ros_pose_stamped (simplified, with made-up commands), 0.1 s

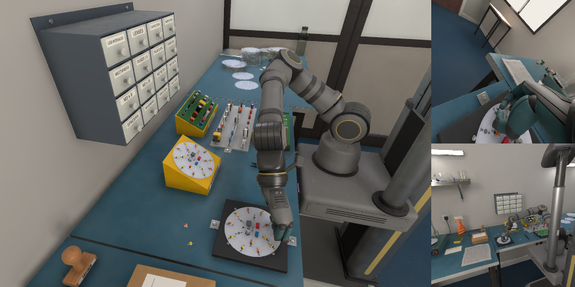R 257 368 23, 0 0 -100, -33 95 0, 0, tips 15 28 91, 16 44 92, 5 36 59. Base. Camera 325 704 488, 18 -80 -58, -97 -22 1
pose: {position: {x: 0.2570, y: 0.3676, z: 0.0229}, orientation: {x: -0.165, y: 0.986, z: -0.001, w: 0.001}}
gripper: {position: 0.0000}
thumb: {thumb_x: 0.0147, thumb_y: 0.0284, thumb_z: 0.0907}
index: {index_x: 0.0157, index_y: 0.0441, index_z: 0.0922}
middle: {middle_x: 0.0050, middle_y: 0.0361, middle_z: 0.0587}
base: {forward: 0.0000, left: 0.0000, turn_left: 0.000}

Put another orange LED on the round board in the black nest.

pose: {position: {x: 0.2577, y: 0.3678, z: 0.0213}, orientation: {x: -0.087, y: 0.996, z: -0.001, w: 0.001}}
thumb: {thumb_x: 0.0148, thumb_y: 0.0297, thumb_z: 0.0895}
index: {index_x: 0.0158, index_y: 0.0424, index_z: 0.0915}
middle: {middle_x: 0.0049, middle_y: 0.0362, middle_z: 0.0587}
